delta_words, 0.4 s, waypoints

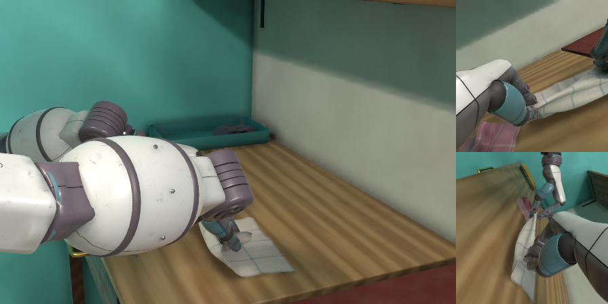R 11 472 944, 35 87 34, -34 -22 91, 0, tips 18 50 153, 30 61 154, 7 63 156. L -62 473 1127, 36 93 -7, -90 33 -30, 0, tips 20 -48 153, 30 -63 155, 5 -60 153. Base. Camera 543, 0 30 95, 100 -1 0

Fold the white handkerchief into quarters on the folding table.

R right 29 down 11 away 3 tipnear 3 cw 1 tipleft 7t508536483i499475487m499485492 L right 23 down 10 away 4 tipaway 3 cw 1 tipright 3t506463482i498527487m502509495 B500500500
